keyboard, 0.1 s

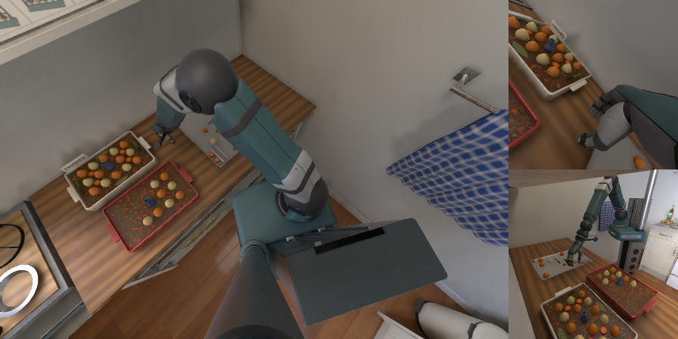R -395 675 411, -2 100 -1, -84 -1 55, 42, tips 15 18 124, 21 75 125, 4 76 125. Base. Camera 790, 0 93 36, 100 0 0

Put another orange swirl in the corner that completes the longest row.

> d7 w22 e2
